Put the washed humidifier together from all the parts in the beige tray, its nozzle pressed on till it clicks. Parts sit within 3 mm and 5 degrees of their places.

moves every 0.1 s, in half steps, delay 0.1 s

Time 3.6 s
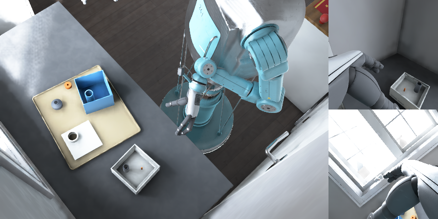C566 R454775485515508402402492484096t515488623i521606624m504606625e540791528 L527802372435572478467500595096t515512623i521394624m504394625e617790390

hold
B500500503
B501499509
B502497518
B502496528
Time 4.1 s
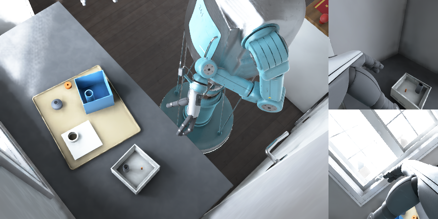C566 R453775482518508402402492481096t515488623i521606624m504606625e537791527 L529802371435572476465500594096t515512623i521394624m504394625e619790391

B503494537
B503493545
B504493552
B505492559
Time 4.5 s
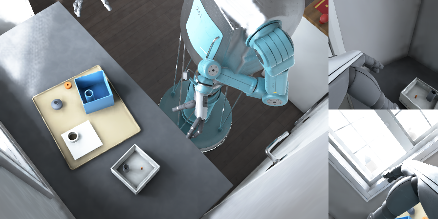C566 R448775467531508405405492468096t515488623i521606624m504606625e526791523 L538802367439572467453500588096t515512623i521394624m504394625e624790399

B506491565
B506490570
B506489573
B506489576
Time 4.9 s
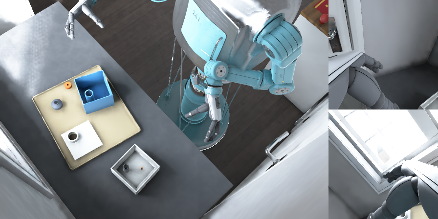C566 R444775441550508414414492449096t515488623i521606624m504606625e508791513 L554802363447572455435500576096t515512623i521394624m504394625e631790413

B507489579
B507489580
B507489579
B507489578
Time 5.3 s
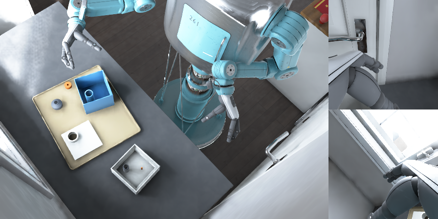C566 R446775412570508429429492430096t515488623i521606624m504606625e491791497 L572802362460572444419500558096t515512623i521394624m504394625e635790429

B506489576
B506490572
B506490567
B505491562
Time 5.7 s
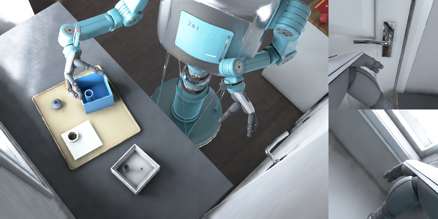C566 R455775386584508446447492416096t515488623i521606624m504606625e479791479 L588802366473572436408500538096t515512623i521394624m504394625e635790445

B504492556
B504493549
B503494541
B503495532
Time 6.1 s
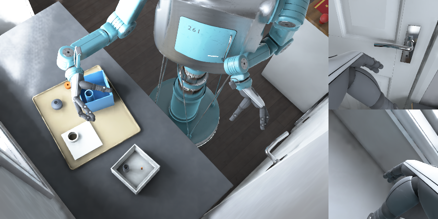C566 R464775370591508460460492409096t515488623i521606624m504606625e474791466 L599802371484572433403500524096t515512623i521394624m504394625e632790456

B502497524
B501498515
hold
hold
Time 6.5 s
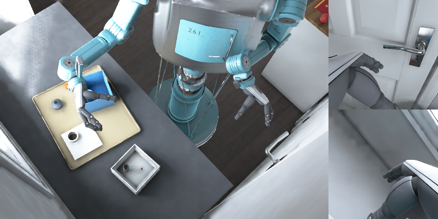C566 R468775365593508464465492407096t515488623i521606624m504606625e473791461 L602802373487572432402500519096t515512623i521394624m504394625e631790460

hold
hold
hold
R485512520510506503500t500505501i500495501m500494500
R468526542519512507500t500511501i500489501m500489500
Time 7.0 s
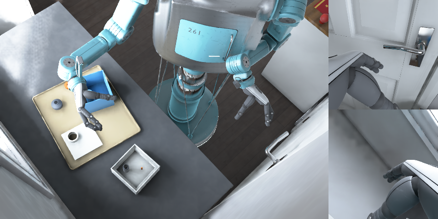C566 R467775366593509464464492407096t515488623i521605624m504606625e472791463 L602802372487572432402500519096t515512623i521394624m504394625e631790460

R455536558525518510500t500511501i500488501m500488500
R450540565527520512500t500512500i500488500m500488500
R447542569528520514500t500512500i500489500m500488500
R447542569530520517500t500512500i500489500m500488500
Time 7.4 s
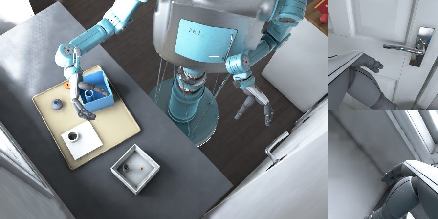C566 R457784378586523455452506412074t515502624i521590626m504591625e471788478 L602802373487572432402500519096t515512623i521394624m504394625e631790460

R448542567530520517500t500512500i500489500m500488500
R450542567530520519500t500513500i500493500m500497500
R450542567527518520500t500499500i500499500m500499500
R448540567527516522500t500501500i500499500m500498500
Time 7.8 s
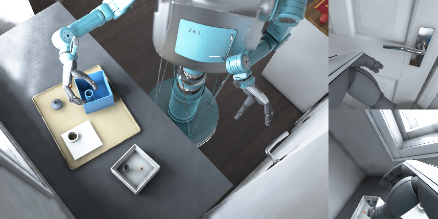C566 R446794393574544450438518423048t515517624i521578626m504581625e470783492 L602802372487572432402500519096t515512623i521394624m504394625e631790460

R448542565527516524500t501514497i500488498m500492498
R450542565527516524500t500501500i500499500m500498500e509484538
R452542566524512526500t500498500m500500501e511484532
R450542565524510528500m500502501
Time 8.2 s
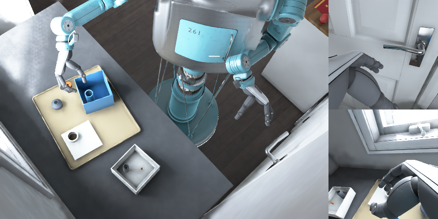C566 R434803407559565453427520435039t515521624i521574625m504577625e472779500 L602802373487572432402500519096t515512623i521394624m504394625e631790460

R450546565524508532500i500502500
R450550563524506532500
R453558560524502532500
R455568558521498534500
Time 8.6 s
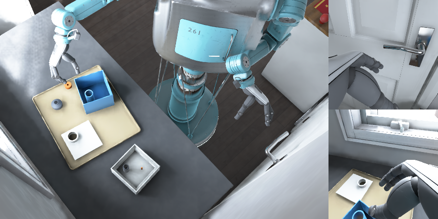C566 R423814422540584463420513442047t515516624i521578625m504578625e474776506 L602802373487572432402500519096t515512623i521394624m504394625e631789460

R460582551518494531500
R467592544516492529500
R475600531513490524500
R485602520509490520500
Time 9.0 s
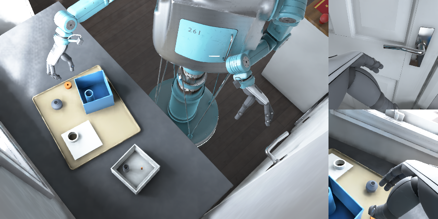C566 R415833433522595476421503439047t515516624i521578625m504578625e476777506 L602802373487572432402500519096t515512623i521394624m504394625e631789460

R493586509506492513500
R499564504505496507500
R500536500
hold
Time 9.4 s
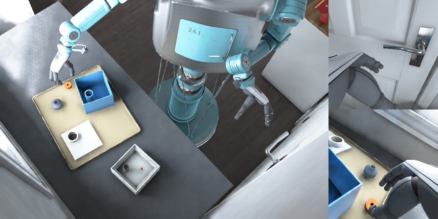C566 R413849435516597482424500435047t515516624i521578625m504578625e476780502 L602802373487572432402500519096t515512623i521394624m504394625e631790460

hold
hold
hold
R498530498t500503500i500497500m500497500
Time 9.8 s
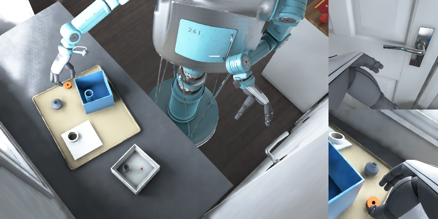C566 R413850435515597482424500435047t515516624i521578625m504578625e476780502 L602802372487572432402500519096t515512623i521394624m504394625e631789460

R494558497498500500500t500505500i500495500m500495500
R494556497t500505500i500495500m500495500
R498538500t500504500i500495500m500495500
R502520500t500504500i500495500m500495500
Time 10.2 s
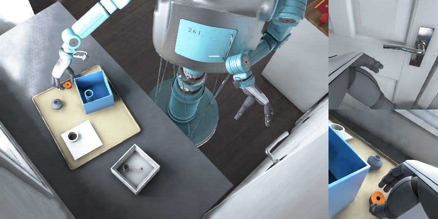C566 R412860434516597481424500435037t515521624i521572625m504572625e474782497 L602802372487572432402500519096t515512623i521394624m504394625e631790460

R500506500i500495500m500495500
Rt500504500i500495500m500495500
Rt500504500i500495500m500495500
Rt500504500i500495500m500495500
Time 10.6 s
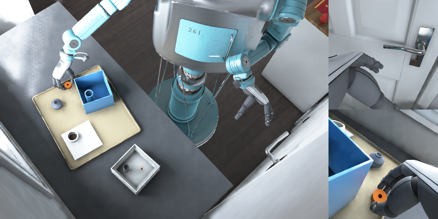C566 R412861434516597481424500435027t515524624i521567626m504567626e474782497 L602802372487572432402500519096t515512623i521394624m504394625e631789460

Rt500501500i500499500m500499500
Rt500505499i500497499m500499499
Rt500509498i500495499m500498499
Rt501511497i500494498m500497498
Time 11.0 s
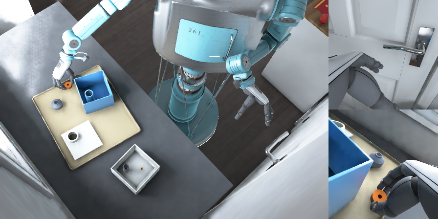C566 R412861434516597481424500435026t515525624i521565626m504566625e474782497 L602802372487572432402500519096t515512623i521394624m504394625e631790460

hold
R500492500t501511498i499492498m500495499
R500482500
R500468500
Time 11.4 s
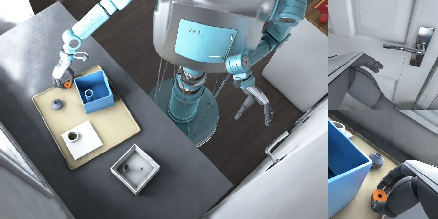C566 R412859434516597481424500435024t515526624i521565626m504565625e474781498 L602802372487572432402500519096t515512623i521394624m504394625e631790460

R500454500
R500446500e511494520
R500448500
R500466500
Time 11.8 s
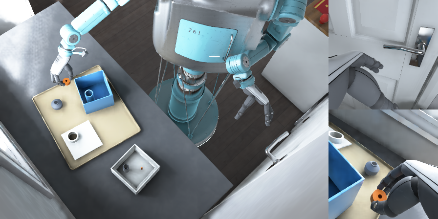C566 R412849434515597481424500436024t515525624i521565626m504565626e476780502 L602802373487572432402500519096t515512623i521394624m504394625e631790460

hold
hold
hold
R502474500500498500500
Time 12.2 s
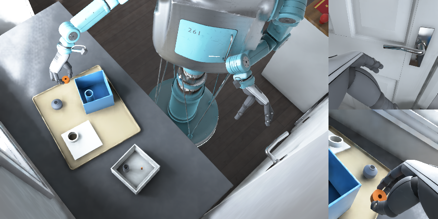C566 R412847434516597481424500435024t515525624i521565626m504565626e476779502 L602802372487572432402500519096t515512623i521394624m504394625e631790460

R502444498
R505420495500496500500
R510408489500494500500
R517402480500492500500
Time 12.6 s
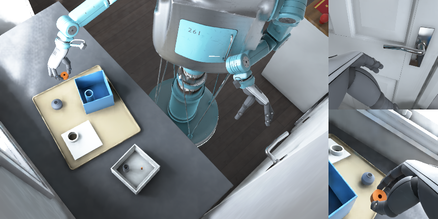C566 R413832433516597482425499433024t515525624i521565626m504565626e475776507 L602802373487572432402500519096t515512623i521394624m504394625e631790460

R527404470500490500500
R541418454500488498500
R554438439500486498500
R563468429500484500500
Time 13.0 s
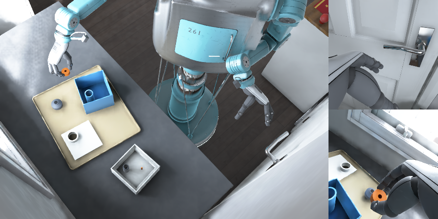C566 R422815424518597483431500427024t515525624i521565626m504565626e472773508 L602802373487572432402500519096t515512623i521394624m504394625e631790460

R568492423500482500500
R570510422498482500500
R570520422498482500500
R572522422500484500500
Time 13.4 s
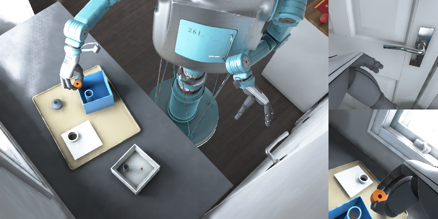C566 R436815407519597485441499419024t515525624i521565626m504565626e470779500 L602802373487572432402500519096t515512623i521394624m504394625e631790460

R570522422500484500500
R570522422500482498500
R570524422500482498500e510532435
R570524422498484500500
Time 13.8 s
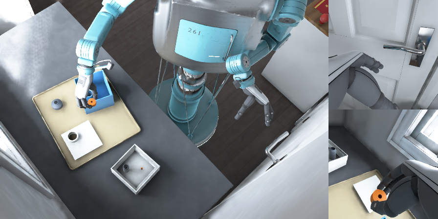C566 R451820390521597489452500412024t515525624i521565626m504565626e470786486 L602802373487572432402500519096t515512623i521394624m504394625e631790460

R572522422498484500500
R572522422500482500500
R570522422500482500500
R570522423500482500500
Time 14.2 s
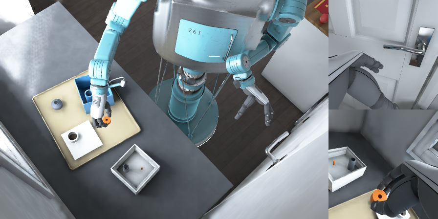C566 R466825373522597491463500407024t515525624i521565626m504565626e473790471 L602802373487572432402500519096t515512623i521394624m504394625e631790460

R570522423500484500500
R572522422498484500500
R570522422498484500500
R570524423498482500500e515496423
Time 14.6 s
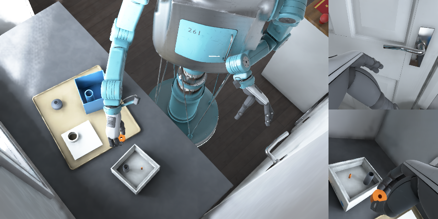C566 R481830356523597494475500403024t515525624i521565626m504565626e478792455 L602802373487572432402500519096t515512623i521394624m504394625e631790460

R570528423500482500500e505488424
R567536427500484500500e501482423
R560540434498486500500e493478426
R543544454498490500500e490480444
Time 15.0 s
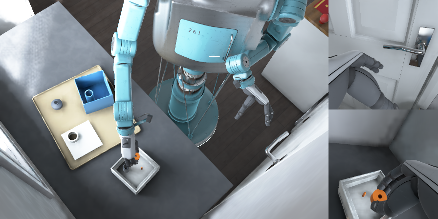C566 R496837341523597497488500401024t515525624i521565626m504565626e478789438 L602802372487572432402500519096t515512623i521394624m504394625e631790460

R522542473500494498500
R510526489
R503510496
R500502500498500500500
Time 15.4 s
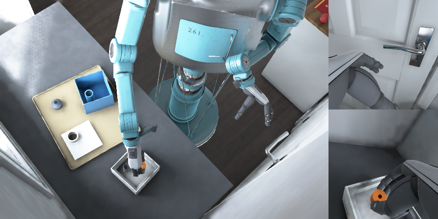C566 R499843337524597498490500400024t515525624i521565626m504565626e478787433 L602802372487572432402500519096t515512623i521394624m504394625e631790460

hold
hold
R498510500500500502500
R498520498e495496491
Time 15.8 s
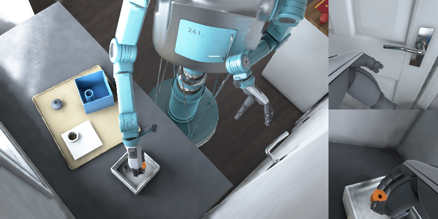C566 R499844337524597497491500400024t515525624i521565626m504565626e478787433 L602802373487572432402500519096t515512623i521394624m504394625e631790460

R500524498e491494491
R498522500e491494493
R500522500
R500522500
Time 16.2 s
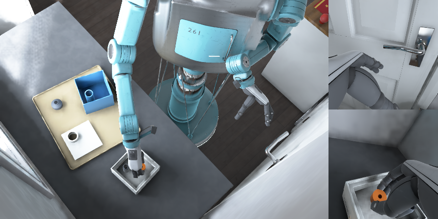C566 R498849337523597497491499400024t515525624i521565626m504565626e477786432 L602802373487572432402500519096t515512623i521394624m504394625e631790460

R502522500
R500520500
R500512500
hold
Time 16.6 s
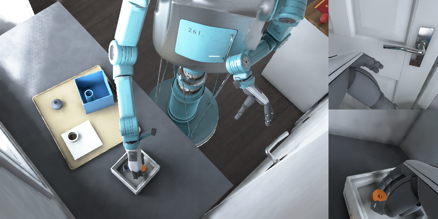C566 R499853337523597497491499400024t515525624i521565626m504565626e478786431 L602802372487572432402500519096t515512623i521394624m504394625e631790460

hold
Rt500509498i500494498m500497499
R500498500t500503500i500498500m500499500
Rt500499500i500501500m500501500
Rt500499500i500501500
